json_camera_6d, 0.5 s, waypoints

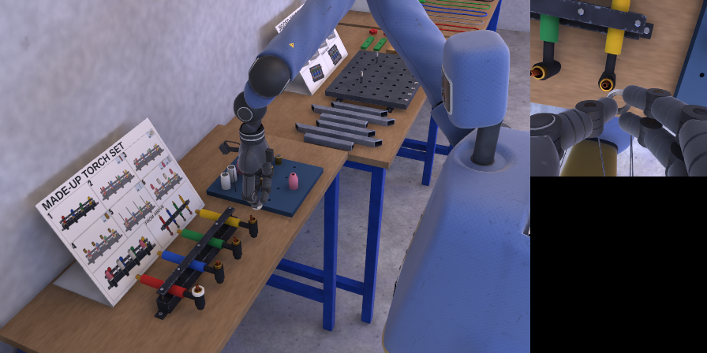R -22 55 1446, 5 81 58, 33 -56 76, 2, tips 0 -13 176, 15 13 178, -15 11 178. Base. Camera 998, -5 -81 -58
{"arm": {"position": [-0.022, 0.055, 1.446], "rotation": [-0.943, -0.153, 0.295, 0.329, -0.560, 0.760], "gripper": 0.002, "thumb": [0.000, -0.013, 0.176], "index": [0.015, 0.013, 0.178], "middle": [-0.015, 0.011, 0.178]}, "base": [0.000, 0.000, 0.000]}

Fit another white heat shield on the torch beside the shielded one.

{"arm": {"position": [-0.112, 0.147, 1.305], "rotation": [-0.895, -0.223, 0.386, 0.444, -0.525, 0.726], "gripper": 0.000, "thumb": [0.000, -0.009, 0.174], "index": [0.015, 0.011, 0.177], "middle": [-0.015, 0.007, 0.176]}, "base": [0.000, 0.000, 0.000]}
